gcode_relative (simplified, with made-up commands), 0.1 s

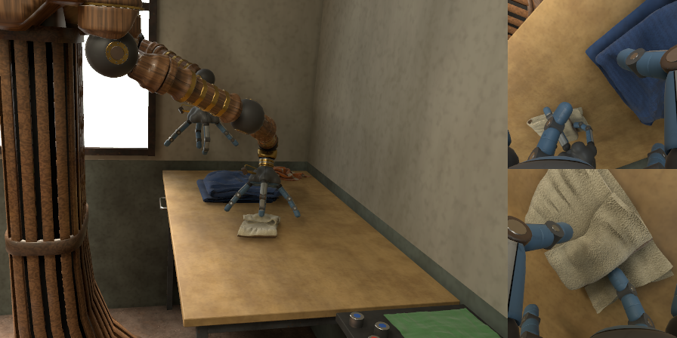R 611 123 852, -14 -43 -89, 27 85 -45, 70, tips 0 -45 180, 133 0 168, 0 44 178, -134 0 166. L 416 413 1038, 0 0 -100, -9 100 0, 86, tips 0 52 179, 146 0 158, 0 -53 179, -146 0 157. Base. Camera 133 -1509 1484, 25 93 -26, 97 -24 7

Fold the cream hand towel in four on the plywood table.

T1 G91 G1 X0.0 Y0.0 Z0.0 A0.0 B0.0 C0.0 S99.5
T1 M100 (thumb) 0.0 -1.7 0.0
T2 G91 G1 X0.0 Y0.0 Z0.0 A0.0 B0.0 C0.0 S85.6
